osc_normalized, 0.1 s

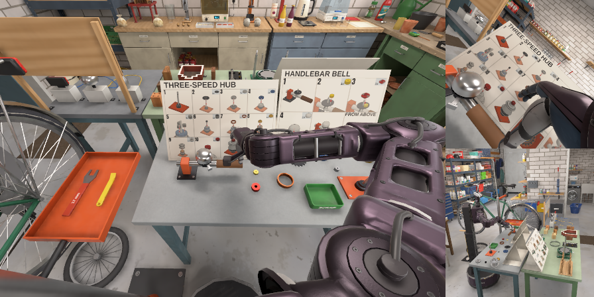R 444 -255 139, 27 -7 -96, 93 -25 28, 78, tips 13 -7 104, 20 84 105, 5 84 106, -9 34 54, -18 33 48. Base. Head -27 47. Camera 122 -39 552, 61 -31 -73, -45 -89 0

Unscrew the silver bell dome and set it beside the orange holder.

[0.058, 0.111, 0.018, 0.023, 0.081, -0.010, -0.94, 0.000, 0.000, 0.000, 0.000, 0.000, 0.000, 0.000, 0.000, 0.000, 0.000, 0.000, 0.000, -0.002, 0.000, 0.006, 0.000, 0.000, 0.000, 0.000, 0.000]
